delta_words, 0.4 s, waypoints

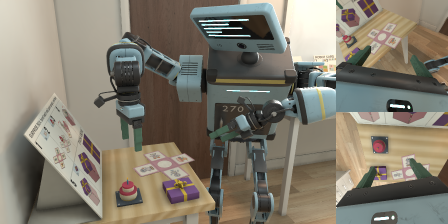R -116 331 753, 0 100 0, -49 0 87, 93. L 182 386 901, -81 54 22, 49 43 76, 110. Base. Camera 492, 0 30 95, 100 1 0

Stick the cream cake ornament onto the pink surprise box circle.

R left 2 down 52 near 46 cw 12 close 1 L left 25 down 57 away 24 tipaway 13 ccw 16 tipleft 14 B500500500
